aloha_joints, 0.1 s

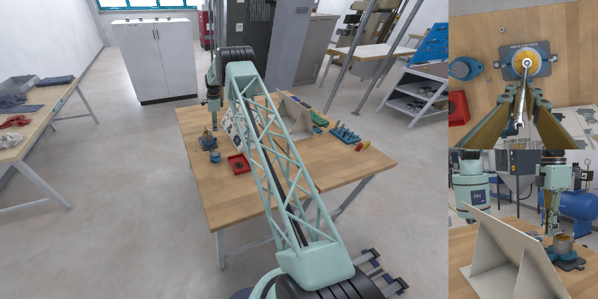R joints 6 65 55 0 60 99, 1065 -105 142, 0 0 -100, 97 -25 0, 12. Torso joints 281. Camera 59 182 858, 70 -25 -66, -34 -94 0
[0.101, 1.143, 0.955, -0.001, 1.039, 1.724, 0.07, 0.281]

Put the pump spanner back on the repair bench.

[0.101, 1.133, 0.953, 0.000, 1.053, 1.723, 0.04, 0.281]
